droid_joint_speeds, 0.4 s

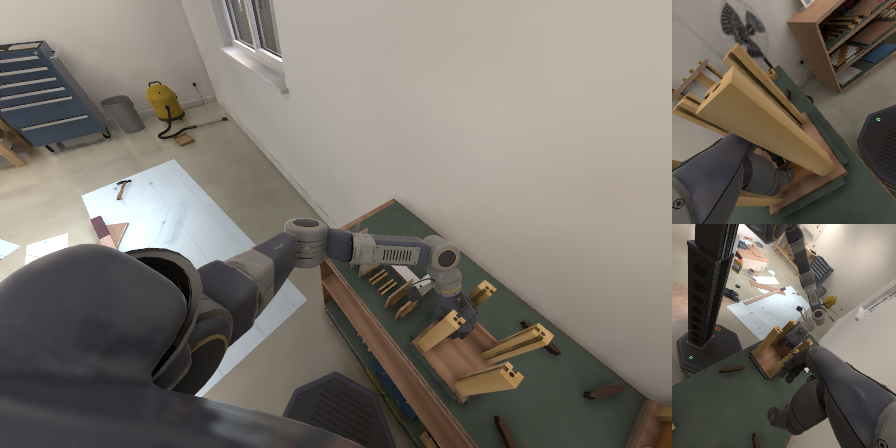R joints 101 97 -83 73 131 -108 -99, 281 -504 387, -1 0 -100, 15 99 0, 44, tips 15 17 124, 24 76 125, 6 76 125, -10 40 66, -21 39 59. L joints -4 58 -80 60 92 -63 -66, 383 -158 118, 0 -1 -100, 49 87 -1, 2, tips 15 -38 124, 24 -55 125, 7 -55 125, -10 -43 56, -22 -41 51. Torso joints 675. Base. Camera 103 29 753, 59 27 -76, 41 -91 0

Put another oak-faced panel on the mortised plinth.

[0.00, 0.00, 0.00, 0.00, 0.00, 0.00, 0.00, 0.54, 0.000, 0.000, 0.000, 0.000, 0.000, 0.000, 0.000, 0.000, 0.000, 0.000, 0.000, 0.000, 0.000, 0.000, 0.000, 0.03, 0.05, 0.02, 0.09, -0.01, -0.06, 0.09, 0.93, -0.006, 0.053, 0.016, 0.005, -0.033, 0.010, 0.003, -0.030, 0.012, 0.000, 0.000, 0.000, 0.000, 0.000, 0.000, 0.000, 0.000, 0.000, 0.000]
